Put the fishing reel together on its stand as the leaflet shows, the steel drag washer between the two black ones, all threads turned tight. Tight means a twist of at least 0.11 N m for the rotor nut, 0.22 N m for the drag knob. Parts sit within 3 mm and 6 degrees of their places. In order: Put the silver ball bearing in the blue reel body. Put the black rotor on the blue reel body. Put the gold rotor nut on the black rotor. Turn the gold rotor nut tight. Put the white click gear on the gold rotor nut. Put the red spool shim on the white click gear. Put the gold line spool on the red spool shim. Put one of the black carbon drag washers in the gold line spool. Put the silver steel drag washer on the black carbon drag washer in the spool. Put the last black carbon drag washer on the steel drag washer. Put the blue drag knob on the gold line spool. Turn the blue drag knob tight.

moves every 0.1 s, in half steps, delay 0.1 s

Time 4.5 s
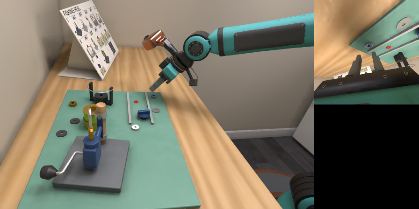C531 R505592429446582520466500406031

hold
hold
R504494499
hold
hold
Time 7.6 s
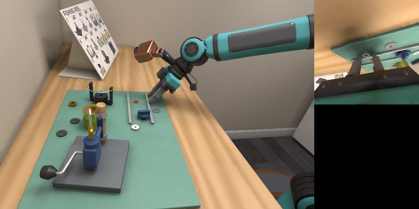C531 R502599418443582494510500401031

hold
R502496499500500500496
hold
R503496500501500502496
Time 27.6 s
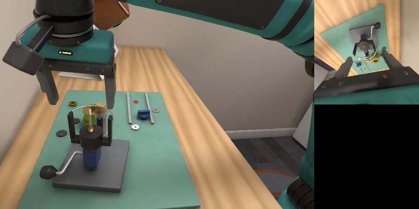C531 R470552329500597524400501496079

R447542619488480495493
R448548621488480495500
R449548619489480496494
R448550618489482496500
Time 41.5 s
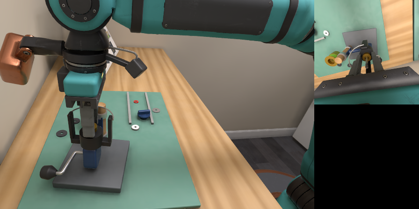C531 R473569330500600500519500402029

R503496500500356500500
R503496500498356501500
R503498500498354501500
R503496500500354500500
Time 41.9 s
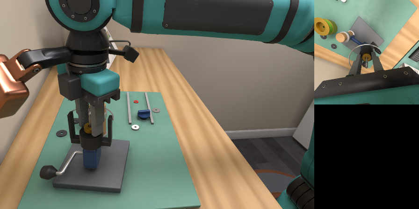C531 R473568330500600500591500457029

R502498499500354500500
R502496499500356500500
R503496497500356500500
R503496500502354499500
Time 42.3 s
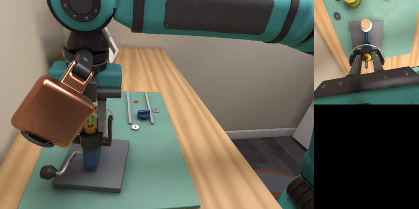C531 R473568330499600500592501539029

R503496500502354499500
R502498499502354499500
R502498499502354499500
R504496499502380499500
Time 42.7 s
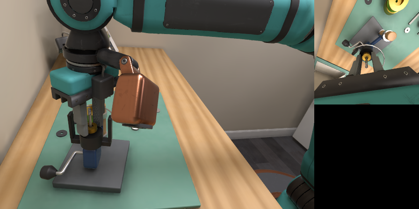C531 R473568330499600500542500591029

R504496499500424500500
hold
hold
hold
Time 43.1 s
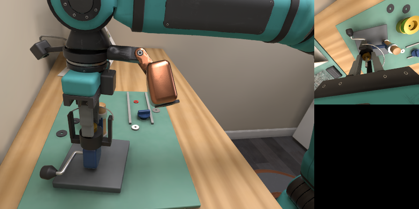C531 R473568330500600500499500600029

hold
R503498500502500499484
hold
hold
hold
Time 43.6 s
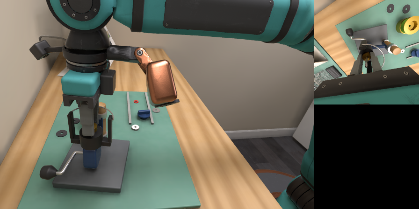C531 R473568330500600500500500600024

R502498499500508500500
R502498499500548500500
R502498499500592500500
R502498499501628502500
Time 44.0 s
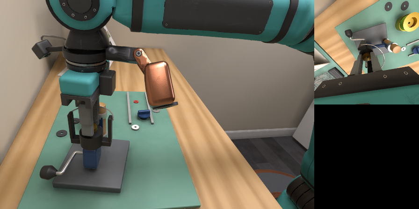C531 R473568330500600500513500599024

R502498499500640500500
R503498500500644500500
R503498500500646500500
R503498500501646502500
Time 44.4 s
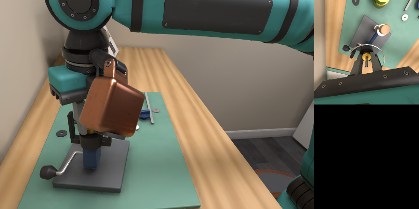C531 R473568330500600500580500561024

R503498500501646502500
R503498500500644500500
R503498500500646500500
R503498500500646500500
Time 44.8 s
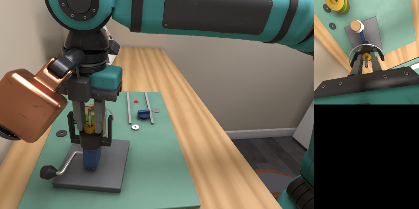C531 R473568330500600500596500471024

R503498500500646500500
R503498500500644500500
R503498500500644500500
R503498500500646500500
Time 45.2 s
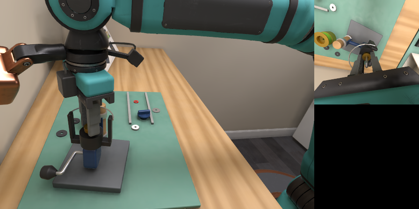C531 R473568330500600500543500410024

R503498500500646500500
R503498500500646500500
R504498499500646500500
R504498499500646500500
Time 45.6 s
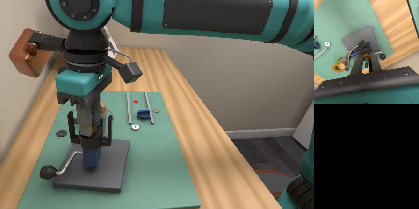C531 R473568330500600500471500404024

R504498499500646500500
R504498499500644500500
R504498499500644500500
R503498500500646500500
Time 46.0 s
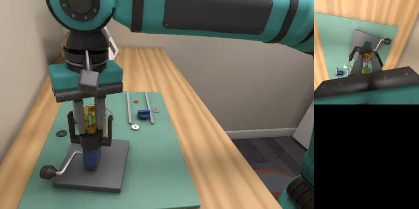C531 R473568330500600500406500467024

R502498499500646500500
R502498499500646500500
R502498499500646500500
R502498499498646501500
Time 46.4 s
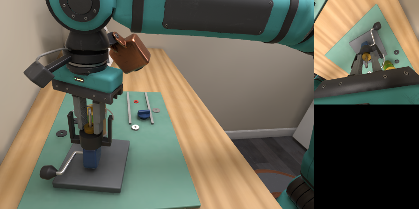C531 R473568330500600500412500548024

R502498499498638501500
R502498499498598501500
R502498499500554500500
hold
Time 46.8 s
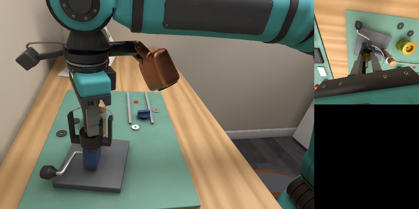C531 R473569330500600500456500590024

hold
hold
hold
R502498499500498500510
R502498499500498500506
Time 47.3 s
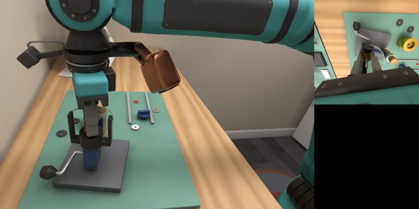C531 R473569330500600500460500592024

hold
hold
R503496500498476501500
R503496500498432501500
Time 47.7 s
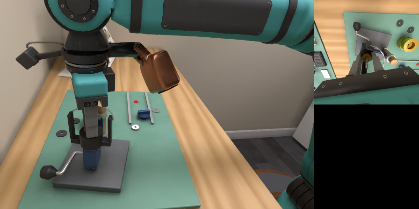C531 R473569330500600500459500591030

R503496500500390500500
R503496500501364502500
R502496499501358502500
R503496497501356502500
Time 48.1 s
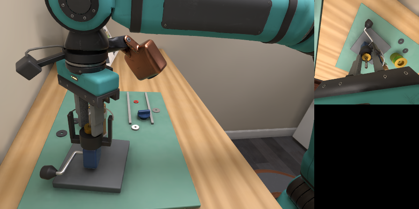C531 R473569330500600500415500552030

R504496499501356502500
R504498499501356502500
R503498500500356500500
R503498500500356500500
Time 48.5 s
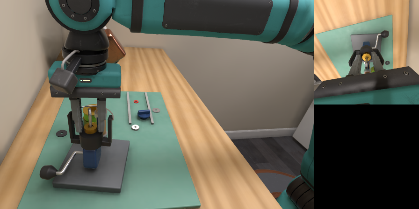C531 R473569330500600500404500473030

R503498500500356500500
R503496500500356503500
R503496500500356503500
R502496499500356503500
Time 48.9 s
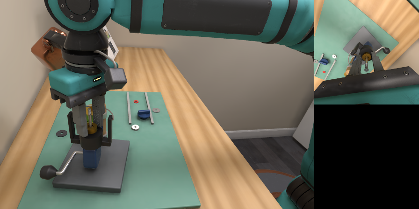C531 R473569330500600500455500411030

R503496497500356500500
R504496499500358500500
R503496500500358500500
R503498500500356500500
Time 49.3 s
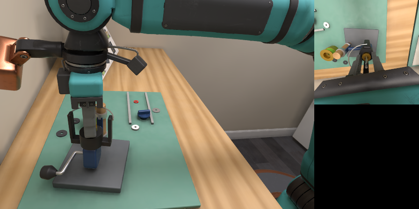C531 R473569330500600500535500406030

R503498500500356500500
R503498500500356500500
R503496500500356500500
R503496500500356500500
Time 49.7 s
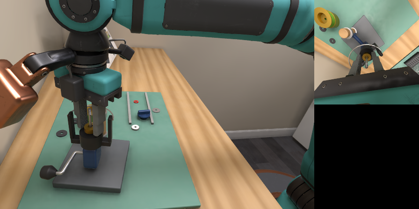C531 R473569330500600500593500463030

R502496499500356500500
R502498499499358498500
R503498500500358497500
R503498500502356499500
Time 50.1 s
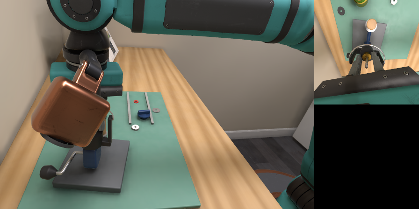C531 R473569330499600500590501543030

R504496499500356500500
R503496497500356500500
R503496497500382500500
R502498499502424499500
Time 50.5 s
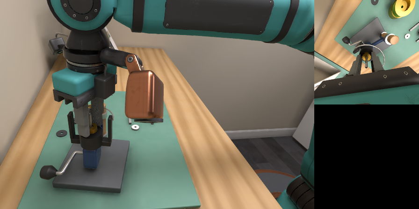C531 R473568330500600499529501596030

hold
hold
hold
hold
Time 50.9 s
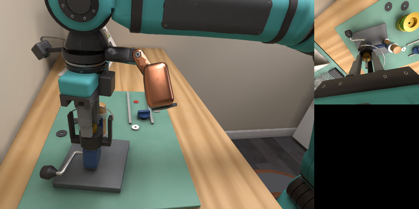C531 R473569330500600500506500600030

R503496500500502500483
hold
hold
hold
R503496500501508502500
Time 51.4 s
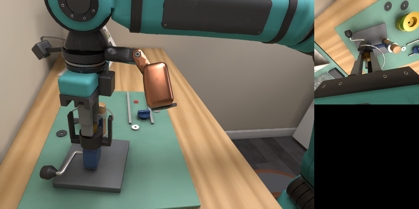C531 R473569330500600500507500600023

R503496500501546502500
R504498499500590500500
R504498499498624501500
R504498499498638501500
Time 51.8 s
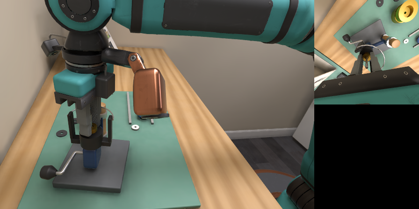C531 R473569330500600500536500593022

R503498500498642501500
R503498500498644501500
R503498500498644501500
R502498499500644500500
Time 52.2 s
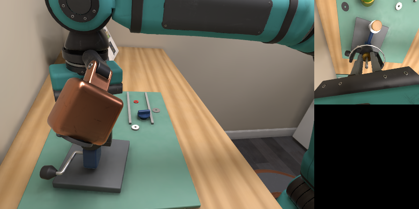C531 R473569330500600500593500538022

R502498499500644500500
R502498499501644502500
R502496499500644503500
R502498499500644503500
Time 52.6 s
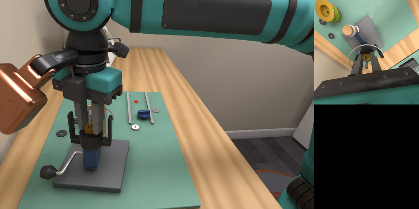C531 R473569330501600500585499448022

R502496499500644503500
R502496499501644502500
R502496499501644502500
R502496499501644502500
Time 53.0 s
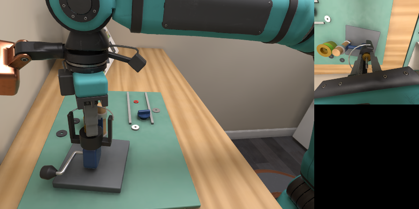C531 R473569330500600500529500404022

R502496499501644502500
R502496499500644500500
R503496500500644500500
R503496500500644500500
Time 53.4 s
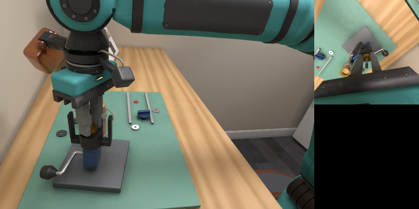C531 R473569330500600499441499420022

R503496500500644500500
R503496500502642499500
R503496500502642499500
R503496500500644500500
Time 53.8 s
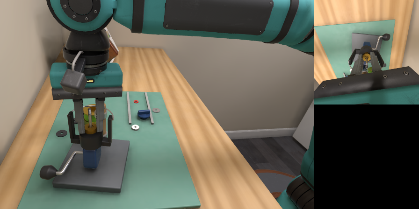C531 R473569330500600500401500489022

R503496500500644500500
R503496500500644500500
R503496500500644500500
R503496500499636498500
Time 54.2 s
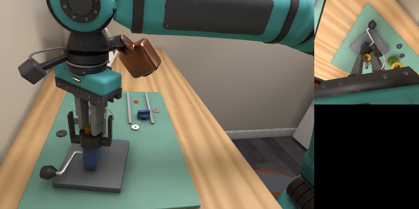C531 R473569330499600500425499566022

R503496500499598498500
hold
R503496500500518500500
hold
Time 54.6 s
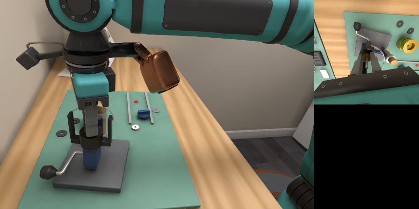C531 R473569330500600500458500591022

hold
hold
R503496500500500500510
R503496500500500500507
hold
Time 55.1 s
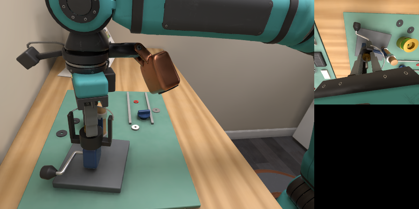C531 R473569330500600500459500591032

hold
R503498497500476500500
R504498499500432500500
R503498500500390500500
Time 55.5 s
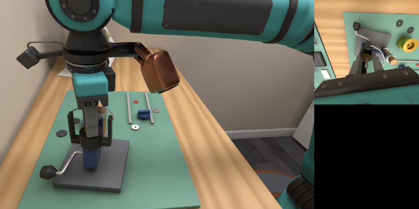C531 R473569330500600500457500591029

R503496500500366500500
R503496500500358500500
R503496497501358502500
R502498499501358502500
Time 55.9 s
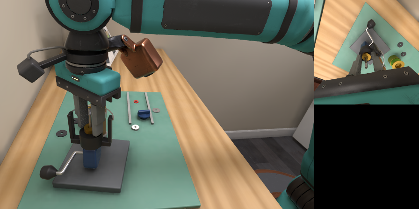C531 R473569330500600500410501544029

R502498499501358502500
R503498500500358500500
R504496499500358500500
R504496499498358501500
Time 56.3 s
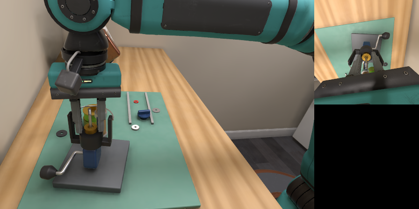C531 R473569330500600500407500464029

R503496500500358503500
R503498500500358503500
R503496500501358502500
R504496499500356500500
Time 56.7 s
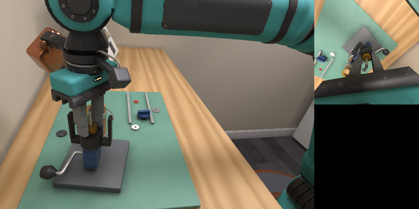C531 R473569330500600500462500407029

R503496500500356500500
R503498500500358500500
R503498500500358500500
R502498499500358500500
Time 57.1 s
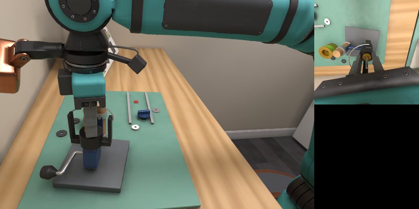C531 R473569330500600500543500410029

R502496499500358500500
R502496499499358498500
R504496499499358498500
R504498499499358498500
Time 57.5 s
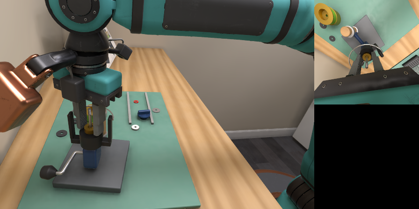C531 R473569330500600500598500479029

R503498500500358500500
R503496500500358500500
R503496500500358500500
R503496500500358500500
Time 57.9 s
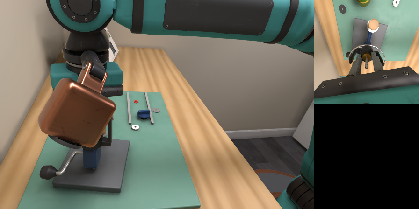C531 R473569330500600500587500548029

R502498499502358499500
R502498499502382499500
R502498499502424499500
hold
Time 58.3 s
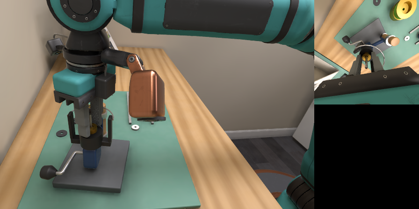C531 R473569330500600500526500596029

hold
hold
hold
R504496499500502500484
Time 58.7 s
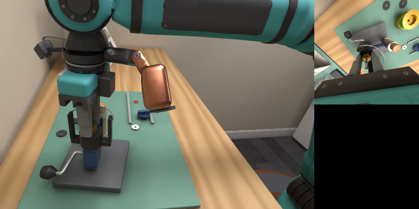C531 R473569330500600500512500599029

hold
hold
hold
R504496499500508500500
R504496499500546500500
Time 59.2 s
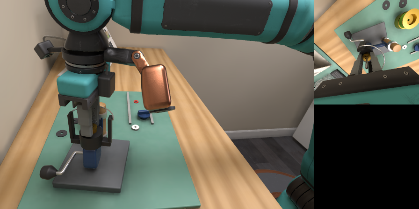C531 R473569330500600500512500599023

R504496499500590500500
R504496499498624501500
R504496499498638501500
R504496499498642501500
